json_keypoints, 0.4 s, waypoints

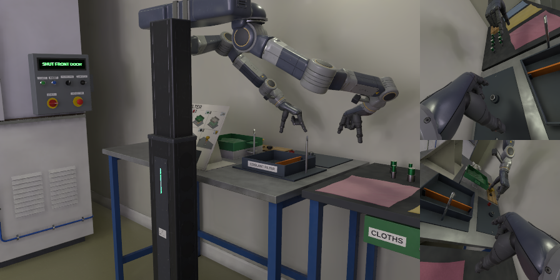R 422 -434 1022, 5 17 -98, 34 93 18, 70, tips 15 -12 123, 16 104 124, 6 43 75, -10 40 67, -20 38 62. L 505 -118 1002, 4 -10 -99, -34 94 -10, 70, tips 15 13 123, 15 -101 125, 6 -43 74, -10 -40 66, -22 -39 59. Base. Camera -994 -1153 1270, 67 72 -17, 73 -68 -1
{"right": {"points": [415.2, -454.1, 1139.8, 406.6, -475.4, 1013.7, 436.8, -392.2, 1029.7], "thumb": [14.6, -11.7, 123.1], "index": [15.6, 103.7, 124.4], "middle": [6.3, 42.9, 75.1], "ring": [-9.8, 39.6, 66.9], "little": [-20.5, 37.9, 61.8]}, "left": {"points": [501.2, -106.2, 1121.4, 490.3, -75.8, 997.4, 520.6, -159.9, 1006.7], "thumb": [15.5, 12.5, 122.8], "index": [15.3, -101.3, 125.1], "middle": [6.2, -43.3, 74.4], "ring": [-10.0, -40.2, 66.4], "little": [-21.5, -38.8, 59.4]}, "base": [0.0, 0.0, 0.000]}

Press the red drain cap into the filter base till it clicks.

{"right": {"points": [415.2, -454.1, 1139.7, 406.5, -475.7, 1013.6, 436.9, -391.9, 1029.7], "thumb": [14.7, -11.9, 123.1], "index": [15.4, 105.7, 123.6], "middle": [6.3, 43.2, 74.3], "ring": [-9.9, 39.6, 66.4], "little": [-21.0, 38.6, 59.7]}, "left": {"points": [501.1, -104.9, 1115.7, 496.1, -74.9, 992.5, 522.9, -152.4, 1000.1], "thumb": [15.5, 2.5, 123.8], "index": [15.3, -97.6, 125.0], "middle": [6.2, -43.3, 74.3], "ring": [-10.3, -40.3, 66.2], "little": [-20.7, -39.3, 59.2]}, "base": [0.0, -0.1, 0.000]}
